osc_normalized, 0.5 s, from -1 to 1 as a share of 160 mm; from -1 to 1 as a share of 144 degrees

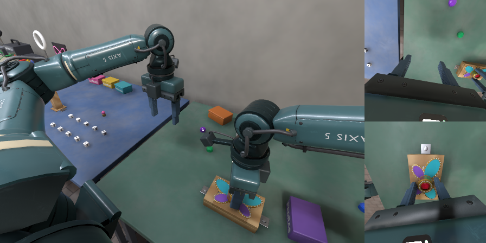R 363 112 51, 0 0 -100, 93 38 0, 45. L 400 377 141, 0 -1 -100, 10 -100 1, 70. Base. Camera 97 56 428, 63 52 -58, 64 -77 0

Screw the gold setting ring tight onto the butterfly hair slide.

[0.000, 0.000, 0.000, 0.001, -0.001, 0.334, 0.19, 0.000, 0.000, 0.000, 0.000, 0.000, 0.000, -0.27, 0.000, 0.000, 0.000]
